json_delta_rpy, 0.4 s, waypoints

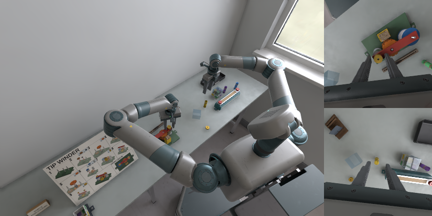R 641 -198 172, 0 0 -100, 27 -96 0, 48. L 501 177 103, 0 0 -100, 14 99 0, 44. Base. Camera -64 467 1077, 58 -25 -77, -40 -92 -1

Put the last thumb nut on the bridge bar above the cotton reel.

{"right": {"position": {"x": -0.2, "y": 0.3, "z": 0.2}}, "left": {"position": {"x": -12.5, "y": -49.8, "z": 49.2}, "rotation": {"roll": -0.2, "pitch": 0.0, "yaw": 5.6}}}
